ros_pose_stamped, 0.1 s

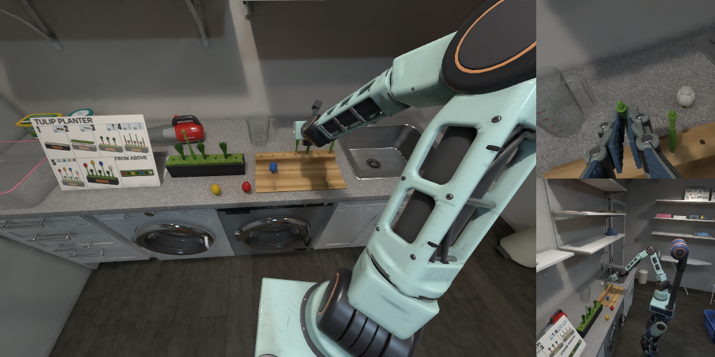R 660 64 193, 82 8 -56, 10 -99 0, 7. Base. Camera -3 142 652, 64 6 -77, 9 -100 0
pose: {position: {x: 0.6597, y: 0.0638, z: 0.1928}, orientation: {x: -0.882, y: -0.047, z: -0.468, w: 0.023}}
gripper: {position: 0.0067}
base: {forward: 0.0000, left: 0.0000, turn_left: 0.000}

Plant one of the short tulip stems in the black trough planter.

pose: {position: {x: 0.6587, y: 0.0703, z: 0.1943}, orientation: {x: -0.882, y: -0.046, z: -0.468, w: 0.022}}
gripper: {position: 0.0000}
